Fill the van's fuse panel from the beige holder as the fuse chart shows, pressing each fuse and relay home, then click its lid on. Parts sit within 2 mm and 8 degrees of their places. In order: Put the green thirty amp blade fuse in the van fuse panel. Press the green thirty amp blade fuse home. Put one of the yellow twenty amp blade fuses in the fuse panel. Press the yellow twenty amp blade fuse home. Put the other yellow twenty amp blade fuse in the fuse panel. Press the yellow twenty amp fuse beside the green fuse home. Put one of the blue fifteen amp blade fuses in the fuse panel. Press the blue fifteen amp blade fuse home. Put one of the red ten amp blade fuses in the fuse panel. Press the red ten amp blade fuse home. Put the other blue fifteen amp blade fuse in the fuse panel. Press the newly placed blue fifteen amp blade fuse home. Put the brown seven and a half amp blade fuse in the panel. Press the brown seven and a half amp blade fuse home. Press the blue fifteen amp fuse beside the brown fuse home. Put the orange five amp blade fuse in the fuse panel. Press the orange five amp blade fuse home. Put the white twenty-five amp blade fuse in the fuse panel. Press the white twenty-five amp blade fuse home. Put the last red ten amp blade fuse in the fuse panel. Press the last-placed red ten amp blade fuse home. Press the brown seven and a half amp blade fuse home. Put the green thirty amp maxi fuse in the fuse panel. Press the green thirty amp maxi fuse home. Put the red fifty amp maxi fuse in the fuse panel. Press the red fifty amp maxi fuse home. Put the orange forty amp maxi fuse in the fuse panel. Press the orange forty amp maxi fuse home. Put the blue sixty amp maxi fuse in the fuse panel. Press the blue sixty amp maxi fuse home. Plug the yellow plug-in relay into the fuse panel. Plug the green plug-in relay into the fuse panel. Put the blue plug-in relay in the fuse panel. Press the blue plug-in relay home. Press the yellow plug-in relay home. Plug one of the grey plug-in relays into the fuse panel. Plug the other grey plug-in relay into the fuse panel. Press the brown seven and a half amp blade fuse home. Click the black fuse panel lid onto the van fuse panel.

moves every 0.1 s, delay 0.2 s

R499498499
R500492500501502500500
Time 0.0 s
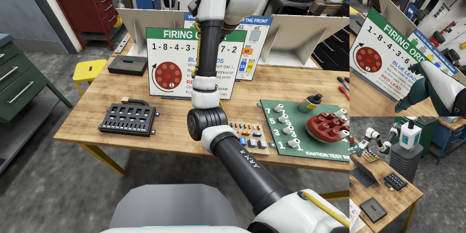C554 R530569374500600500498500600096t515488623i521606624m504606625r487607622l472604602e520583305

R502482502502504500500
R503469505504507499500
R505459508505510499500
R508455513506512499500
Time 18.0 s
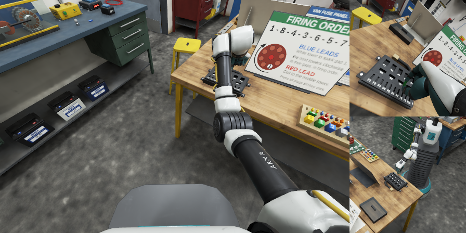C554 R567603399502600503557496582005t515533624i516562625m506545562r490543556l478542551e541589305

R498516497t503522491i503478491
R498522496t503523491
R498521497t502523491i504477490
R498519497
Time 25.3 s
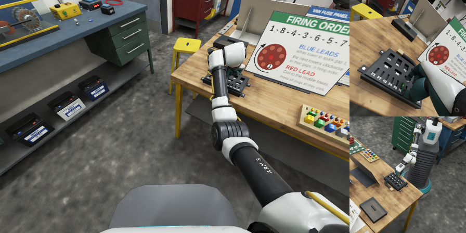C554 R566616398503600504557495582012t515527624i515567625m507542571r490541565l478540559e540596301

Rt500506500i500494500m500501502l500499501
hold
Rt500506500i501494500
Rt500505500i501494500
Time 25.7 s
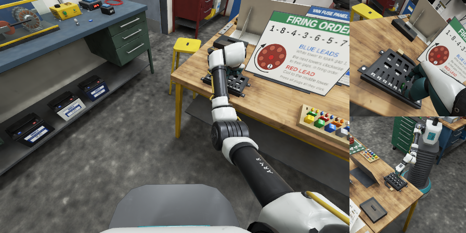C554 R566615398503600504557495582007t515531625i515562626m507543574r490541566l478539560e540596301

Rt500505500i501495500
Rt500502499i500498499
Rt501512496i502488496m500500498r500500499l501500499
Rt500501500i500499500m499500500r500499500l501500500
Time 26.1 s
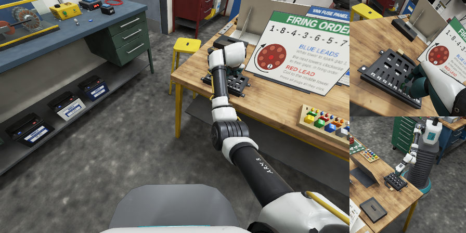C554 R566615398503600504557495582000t515536624i516557625m507543574r490541566l478539560e540596301

Rt501512496i502488496m500500498r500500498l500500499
Rt502515494i503485493m500500497r500500497l501500497
Rt503526487i505475486
Rt500496502i498505502m500500502r500500502l500500501
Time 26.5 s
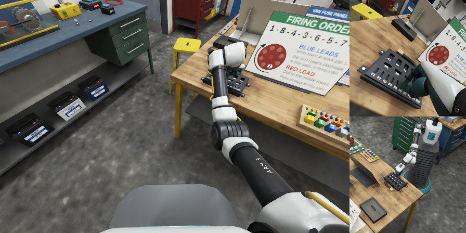C554 R566615398503600504557495582000t515541623i517551624m506543573r490540565l479539559e540596301

Ri496506502r500500502l500500502
R500498498t501495502r500500502
R505496494r500500501l500500501
R512494490
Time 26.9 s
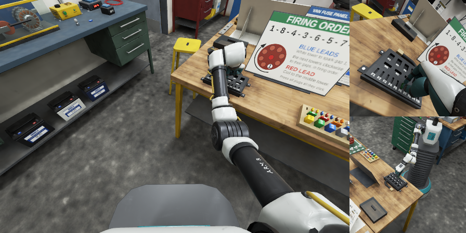C554 R566615398503600504557495582000t515538624i517556626m506543574r490540565l479539559e540596301

R519494485
R523496483t500501500
R523497483
R520497485
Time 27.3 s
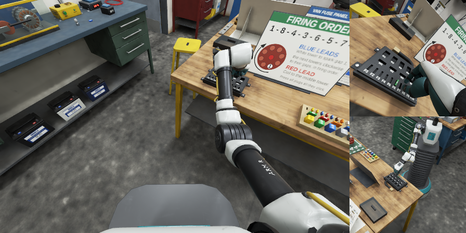C554 R572614394503600504557495582000t515537625i516556626m506543574r490540566l478539560e543598300

R514497488
R510498491
R505498495
hold
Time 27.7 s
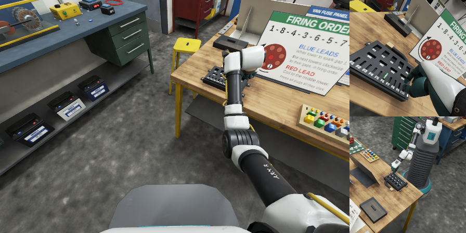C554 R580614389503600504556495582000t515538625i516556626m506543574r490540566l478539560e550602296

hold
hold
R491498505
R482499510
R475499515i500499500
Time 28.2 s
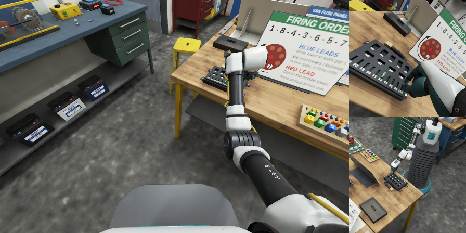C554 R581614388503600504557495582000t515538625i516556626m506543574r490540566l478539560e550602296

R474499516
R476498515
R479499513
R485501508
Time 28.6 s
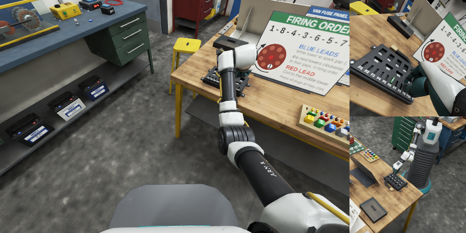C554 R572614395503600504557495582000t515538625i516556626m506543574r490540566l478539560e543598300

R491504504
R495503501
hold
hold
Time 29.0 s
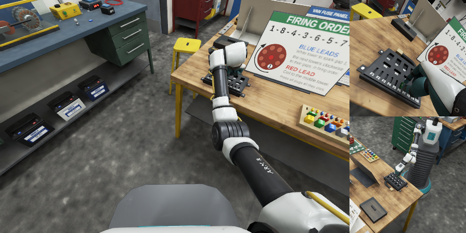C554 R567615398503600504557495582000t515538625i516555626m506543574r490540566l478539560e540596301

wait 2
R500499499
R500502499
R500505498
R499507498
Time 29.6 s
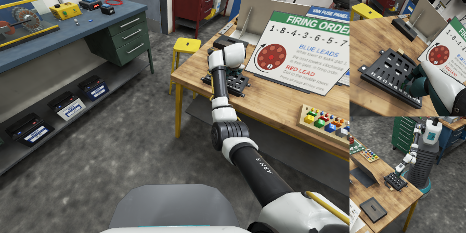C554 R566616398503600504557495582000t515538625i516555626m506543574r490540566l478539560e540596301

R499508498
R499511498i499501500
R499514497
hold
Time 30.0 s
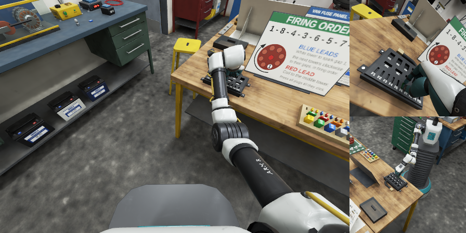C554 R567617399504600506557493582000t515538625i516554625m506543574r490540566l478539560e540597301

Ri499502500
Ri499503500
Ri499503501
hold
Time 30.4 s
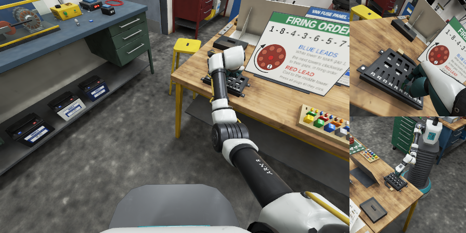C554 R567618399504600506557493582000t515538625i516555625m506544574r490540566l478539560e541597301

R499511498t500503499i499502501
R498508498t501509497i501496498m500500499r500500498l501500499
R498504498t501507498i501498499
R498499498t501500499i500504500r500500499
R498497499498500501500t500491500i499511501m500500501r500500501l500500501
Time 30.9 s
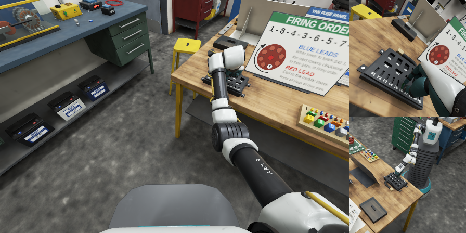C554 R567618399503600506557493582000t515538624i516554624m506544574r490540565l479539559e541597301

R498497499496500503500t499488500i498513501
R499497499496500503500t499489500i498511501
Rt500494500i499505500
R499499498499500500500i500501500
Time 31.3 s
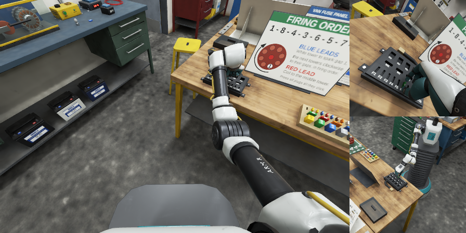C554 R566617398500600501557499582012t515528624i515567625m506544574r490540566l479539560e541595302

R498502498
R498505499
R499505499
R499503499
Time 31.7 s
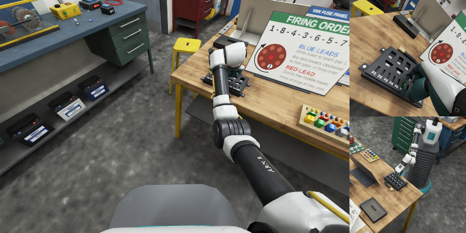C554 R566619398500600500557500582015t515526624i515568625m506544574r490540566l479539560e541595302

hold
R499499499
Rt500505500i500496500
hold
Rt500505500i500495500
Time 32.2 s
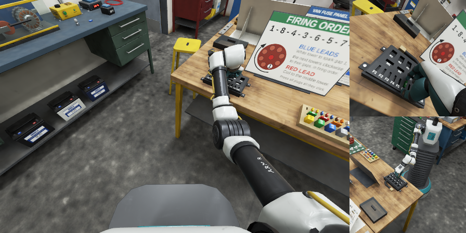C554 R566620398500600500557500582015t515526624i515568625m506544574r490540566l479539560e541595302

Rt500504500i500495500
Rt500504500i500495500
Rt500499500i501494500
Rt500503499i501495499
